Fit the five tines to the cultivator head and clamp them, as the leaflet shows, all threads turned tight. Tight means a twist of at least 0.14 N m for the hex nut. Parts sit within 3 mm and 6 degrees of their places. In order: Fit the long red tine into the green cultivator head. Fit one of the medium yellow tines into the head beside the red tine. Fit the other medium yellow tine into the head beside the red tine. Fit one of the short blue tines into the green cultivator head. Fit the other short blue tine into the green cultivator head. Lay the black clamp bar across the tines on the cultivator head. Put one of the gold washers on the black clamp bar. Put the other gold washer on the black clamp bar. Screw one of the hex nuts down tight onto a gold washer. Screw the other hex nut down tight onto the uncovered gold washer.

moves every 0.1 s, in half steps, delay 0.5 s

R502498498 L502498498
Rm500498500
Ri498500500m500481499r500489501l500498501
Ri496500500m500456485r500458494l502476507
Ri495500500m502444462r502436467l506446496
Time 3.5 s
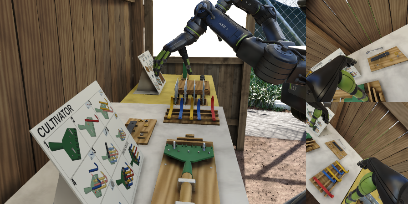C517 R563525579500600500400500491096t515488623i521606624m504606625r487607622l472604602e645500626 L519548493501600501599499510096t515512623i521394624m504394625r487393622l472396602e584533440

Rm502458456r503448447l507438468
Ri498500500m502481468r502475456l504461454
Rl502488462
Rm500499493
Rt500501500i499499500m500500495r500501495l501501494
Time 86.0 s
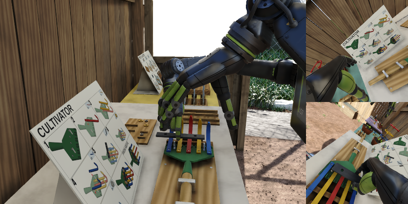C517 R523593461509600499483501401013t515527624i515564625m507545563r490542556l478542551e572547540 L522548368501600500599499484096t515512623i521394624m504394625r487393622l472396602e577544311

R500504500e499500498
R502504499
R502502499
R502504499
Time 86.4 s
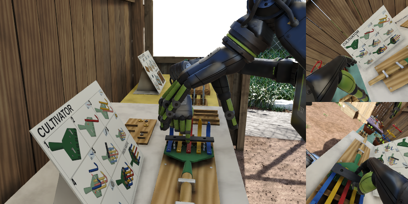C517 R528596461508600500484501401012t515528624i517565626m507545563r490543556l478542551e574547542 L522548368501600500599499484096t515512623i521394624m504394625r487393622l472396602e578543311

R503508500
R504508502
hold
hold
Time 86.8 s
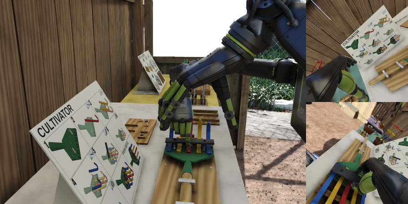C517 R528597460508600500483501401012t515528624i517565626m507545563r490543556l478542551e574548542 L522548368501600500599499484096t515512623i521394624m504394625r487393622l472396602e577543311

Rt504521493
hold
R503498503
R504504502498498504500
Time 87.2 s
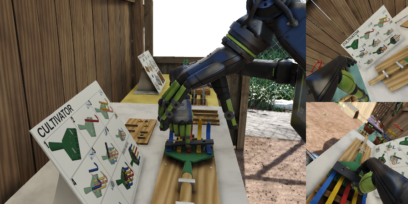C517 R528599460508600500483501401012t515528624i517565626m507545563r490543556l478542551e574549542 L522548368501600500599499484096t515512623i521394624m504394625r487393622l472396602e577543311

R504510502498498507500
hold
R503500503500500503500
hold
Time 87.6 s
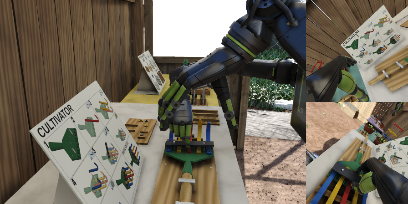C517 R528599460508600500483501401012t516528624i517565626m507545563r490543556l478542551e574549542 L522548368501600500599499485096t515512623i521394624m504394625r487393622l472396602e577543311

hold
Rt502516495i501483495
Rt501506499i500494499
Rt500499500i500501500
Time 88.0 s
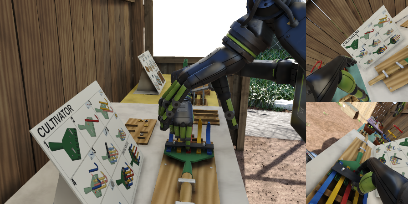C517 R528601460505600499484499401012t516528624i517565626m507545563r490543556l478542551e575550543 L522548368501600500599499484096t515512623i521394624m504394625r487393622l472396602e577543311

R501496502t500497500i501503500
R501484502t500495500i501505500
R501470502500502500500t500494500i500507499m500499505r500498503l500499504
R501462502500514503500t499496500i499505499m499499506r500497504l500499503
R501462504500528503500m499500506r500498507l501498506
R501464507501532502500i499500500m499500506l500500503e516462513
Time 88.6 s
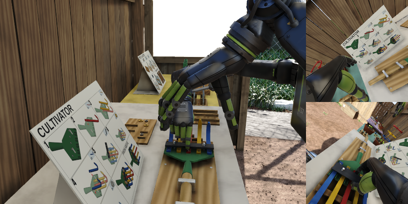C517 R528601460505600499484499401014t516527624i516566626m507545563r490543556l478542551e575550543 L522548368501600500599499485096t515512623i521394624m504394625r487393622l472396602e577543311

R498468510503534503500m500499505r500499503l500500503
R495470509503534503500m500499504r500500502l500500502
R493472511500532503500r500500502
R492474515500532503500r500500502
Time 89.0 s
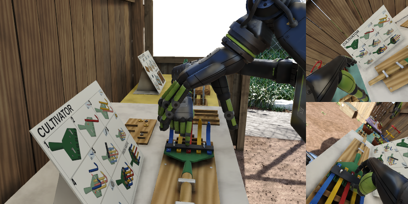C517 R528595460504600499477499403022t516521624i516573625m506544568r490541559l478541554e577546544 L522548368501600500599499484096t515512623i521394624m504394625r487393622l472396602e577543311

R490472516503528503500r500500502l501500501
R495482509501518502500
hold
R503498503l500499501
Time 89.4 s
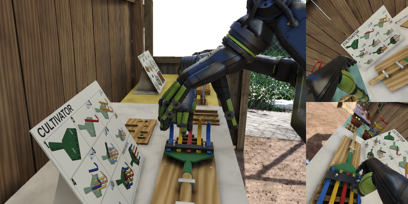C517 R527588462502600499454500411022t515521624i516573625m506543573r490540564l478540558e580539546 L522547368501600500599499485096t515512623i521394624m504394625r487393622l472396602e577544311

hold
hold
Rt499497501i499504501
Rt499487502i499515502
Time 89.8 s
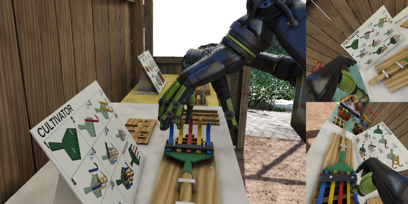C517 R525584464500600500440500420022t515521624i516573625m506543574r490540566l479540559e581536547 L522548368501600500599499484096t515512623i521394624m504394625r487393622l472396602e577544311

Rt500477501i500522501
Rt501475499i501527497
Rt501479497
Ri500510497
hold
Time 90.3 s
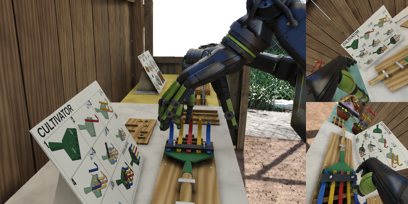C517 R525584465500600499439499421023t515520624i515574626m506543574r490540566l478539560e581536547 L522548368501600500599499484096t515512623i521394624m504394625r487393622l472396602e577544311

hold
hold
hold
R493500519t500511501i500483500
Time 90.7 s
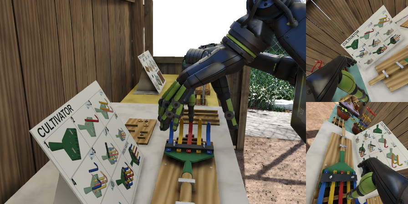C517 R525584465500600499439499420067t515492624i516604624m506543574r490540566l478539560e581536547 L522548368501600500599499484096t515512623i521394624m504394625r487393622l472396602e577544311

R482500544i500482497
R471498566500504500500t500513500i500484494
R467498577500510500500t500510496i501486484e526504522
R467500579500520500500t500511490i501489487
R469498575500530500500t500512483i501490490
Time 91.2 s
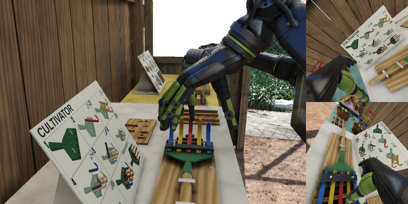C517 R525584465500600499439499420071t515488623i515605624m506543574r490540566l478539560e581536547 L522548368501600500599499484096t515512623i521394624m504394625r487393622l472396602e577544311

R473500567501534502500t500510485i501492497
R475498560501534502500t501511491
R475498557500536500500t499502500i500499500
R477500553502536499500t500505499i501494498m500500498r500500498l501500498
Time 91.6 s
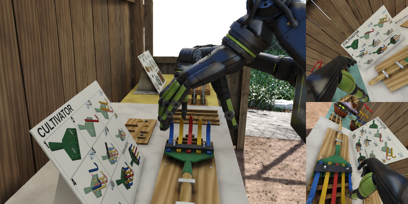C517 R518584479500600499435500424041t516505623i516580613m506543574r490540566l478539560e587538552 L522548368501600500599499484096t515512623i521394624m504394625r487393622l472396602e577544311

R477500550502534499500t500503499i500499500m500500501r500501500l501500500
R477498550501534502500m500500501r500501500
R480500551501534502500t501503500r500500501l500500501e508490504
R480504551500536500500t501503499i501497499m500500499r500500499l500500499
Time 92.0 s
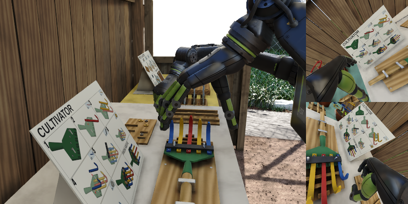C517 R512584493500600500418500442023t516519607i517570607m506543574r490540566l478539560e591538555 L522548368501600500599499484096t515512623i521394624m504394625r487393622l472396602e577544311

R478506549500536500500t501501500i500501500m500501500r500499500l500500501
R478512549500536500500l500500501
R480516551501534502500i499502501m500500501l500500501
R478520552501534502500
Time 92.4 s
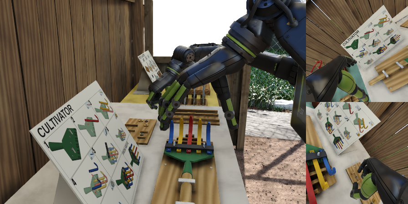C517 R506585505500600500406500466019t516522606i517569607m506543574r490541566l479539559e593537556 L522548368501600500599499485096t515512623i521394624m504394625r487393622l472396602e577543311

R477526553500534500500
R476534556502534499500
R475542557502530499500
R476546556500522500500e486514493
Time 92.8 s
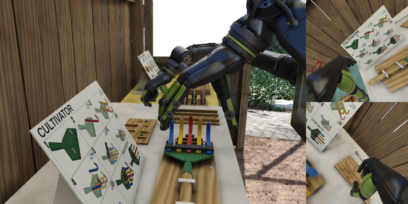C517 R502587516500600500400500492018t517524606i517569607m506544574r490540566l479539560e593537556 L522548368501600500599499484096t515512623i521394624m504394625r487393622l472396602e577543311

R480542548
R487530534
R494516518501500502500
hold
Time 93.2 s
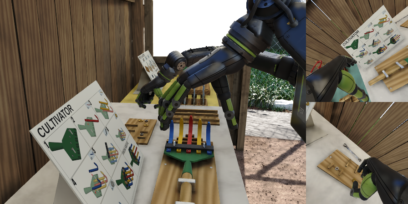C517 R496594528501600500402501517018t517524606i517570608m506543575r490540566l479539560e590540555 L522548368501600500599499485096t515512623i521394624m504394625r487393622l472396602e577543311

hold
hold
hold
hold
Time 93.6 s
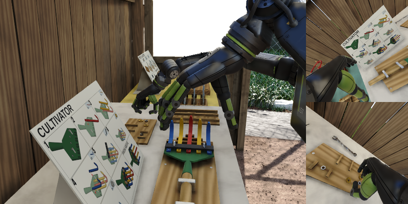C517 R492602536501600500403501524018t517524606i517570608m506543575r490540566l479539560e588542554 L522548368501600500599499484096t515512623i521394624m504394625r487393622l472396602e577543311

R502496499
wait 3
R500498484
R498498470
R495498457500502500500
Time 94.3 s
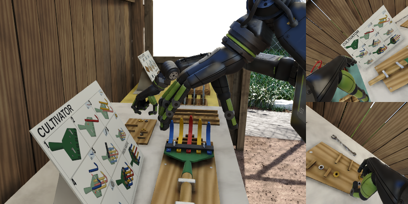C517 R492602537500600500403500524018t517524606i517570608m506543575r490540566l479539560e588543554 L522548368501600500599499485096t515512623i521394624m504394625r487393622l472396602e577543311

R495498450
R497498456
R497496469
R500498484
R502498496
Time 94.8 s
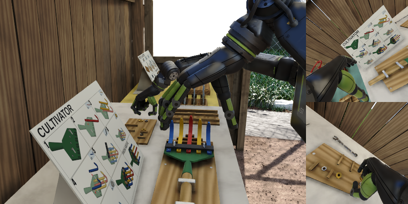C517 R492602534500600500403500524018t517524606i517570608m506543575r490540566l479539560e587542553 L522547368501600500599499484096t515512623i521394624m504394625r487393622l472396602e577543311

hold
hold
R503516497e499502498
R504534492498500501500e495510497
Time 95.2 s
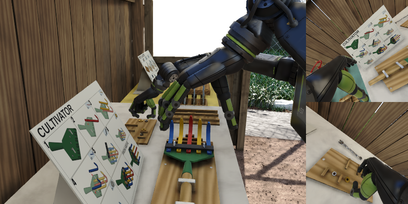C517 R490602524500600500403500525018t517524606i517570608m506543575r490540566l479539560e583542550 L522548368501600500599499484096t515512623i521394624m504394625r487393622l472396602e577543311

R504546492e495516497
R505546496
R502538499
R503526500
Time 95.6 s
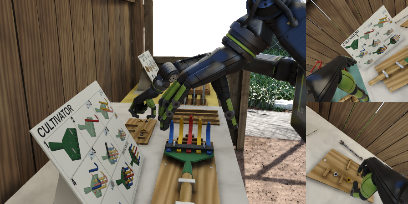C517 R490604524500600500403500525018t517524606i517570608m506543575r490540566l479539560e583542550 L522548368501600500599499485096t515512623i521394624m504394625r487393622l472396602e577543311

R501512502
hold
R503502500
hold
